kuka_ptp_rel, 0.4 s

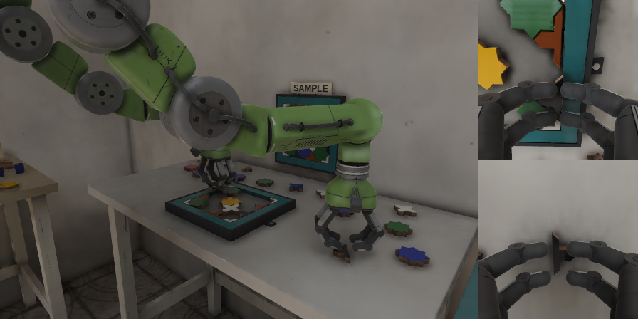R joints 19 5 25 59 145 109 3, 493 -343 24, -1 0 -100, -55 84 0, 17, tips 18 -17 130, 18 17 131, -18 16 131, -18 -16 131. L joints -13 10 26 53 35 -109 -42, 535 94 40, 0 0 -100, 0 100 0, 3, tips 18 10 130, 18 -9 130, -18 -9 131, -18 10 131. Torso joints 844. Base. Camera -76 -592 362, 70 67 -25, 69 -72 -1

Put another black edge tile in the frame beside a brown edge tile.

R: PTP_REL {A1 0.16, A2 1.24, A3 -1.66, A4 -1.24, A5 1.55, A6 -2.91, A7 0.72}
R: GRIP(17.1)
L: PTP_REL {A1 -0.15, A2 0.62, A3 -1.11, A4 -0.78, A5 -0.88, A6 1.80, A7 -0.73}
L: GRIP(0.1)
